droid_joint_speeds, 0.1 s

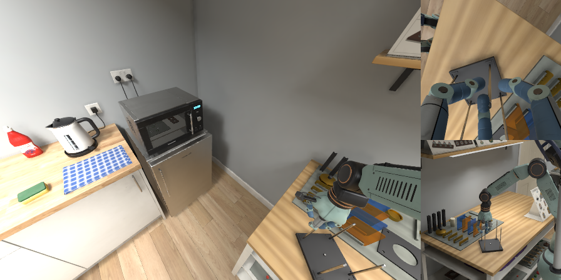R joints -23 21 105 -3 49 26, 438 182 176, 1 0 -100, 100 -2 1, 22, tips 0 -18 146, 14 13 146, -21 -1 146. Torso joints 312. Base. Head 49 40. Camera 25 274 715, 51 58 -64, 75 -66 0

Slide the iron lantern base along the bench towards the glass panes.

[-0.02, -0.14, -0.12, 0.01, 0.26, 0.00, 0.83, 0.000, 0.000, 0.000, 0.000, 0.000, 0.000, 0.004, 0.017, -0.003, 0.000, 0.000, 0.000, 0.00, 0.00, 0.00]
